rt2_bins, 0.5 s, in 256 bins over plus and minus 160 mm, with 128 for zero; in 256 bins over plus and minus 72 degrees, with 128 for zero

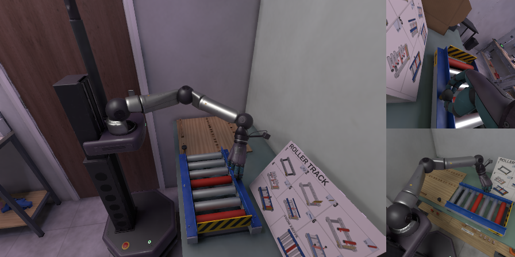R 593 -270 109, 0 0 -100, -47 -88 0, 24, tips 11 25 124, 24 66 126, 5 63 124, -10 43 56, -22 42 51. Base. Camera 325 -833 745, 9 83 -55, 99 -13 -3

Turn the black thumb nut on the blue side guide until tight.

0 127 128 130 127 129 210 153 129 123 129 128 136 128 129 138 129 128 126 133 128 126 132 128 128 128
